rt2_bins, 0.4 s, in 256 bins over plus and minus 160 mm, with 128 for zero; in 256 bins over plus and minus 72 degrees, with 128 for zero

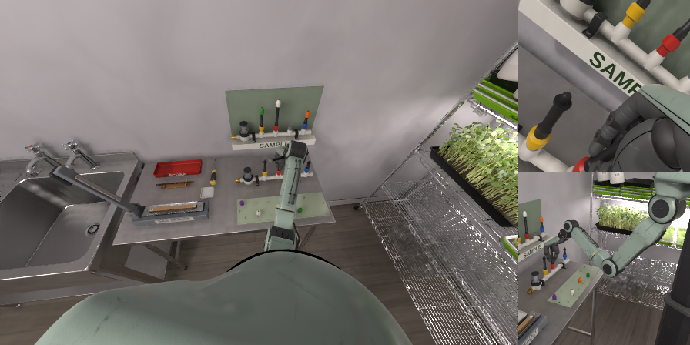R 700 185 120, 0 0 -100, 86 51 0, 3, tips 19 43 148, 31 66 150, 8 65 149, -13 52 67. Base. Head 25 51. Camera 99 32 818, 57 27 -78, 42 -91 0

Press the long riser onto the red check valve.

0 128 127 113 128 128 128 255 128 128 128 128 128 128 128 128 128 128 128 128 128 128 128 128 128
